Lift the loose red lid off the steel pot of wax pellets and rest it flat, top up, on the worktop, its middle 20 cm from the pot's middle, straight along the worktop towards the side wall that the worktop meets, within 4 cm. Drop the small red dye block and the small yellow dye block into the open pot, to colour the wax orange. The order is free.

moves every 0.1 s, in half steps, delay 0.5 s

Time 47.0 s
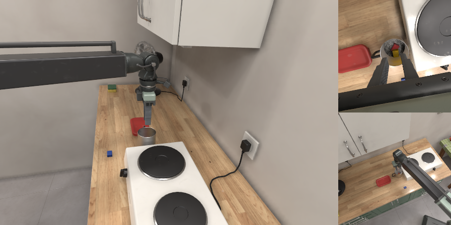C528 R483612433500600500524500403030e461545420

hold
hold
R474498484500500500540
R445498468500500500540
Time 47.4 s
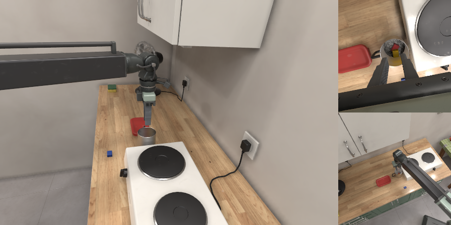C528 R483612433500600500524500403030e461545420

R419498452500500500540
R414500447500500500540
R427500454501500502540
R445500468499500503540
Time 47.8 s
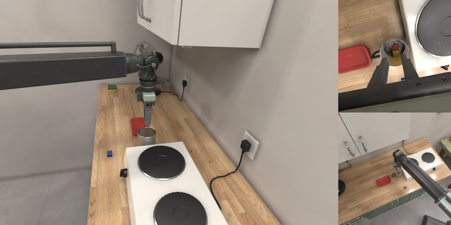C528 R482612433500600500524500403030e460545419

R471500483498500501536
R490500494
hold
hold
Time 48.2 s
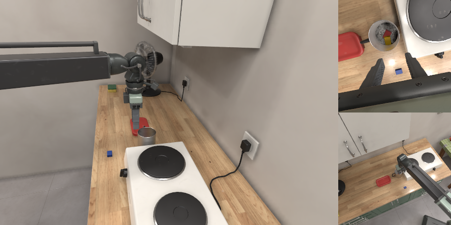C528 R465611423501600500524500403074e443544409

hold
hold
R500500500
hold
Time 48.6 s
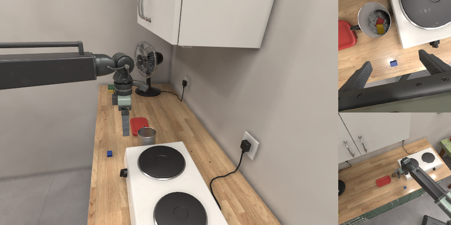C528 R461612420500600500524500403110e440544407

hold
hold
hold
hold
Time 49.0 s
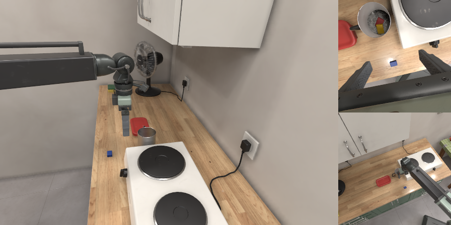C528 R461612420500600500524499403110e440544407

hold
hold
hold
hold
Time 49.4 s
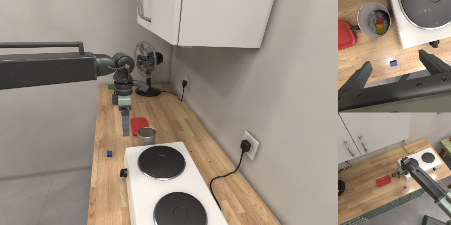C528 R461612420500600500524499403110e440544407

done
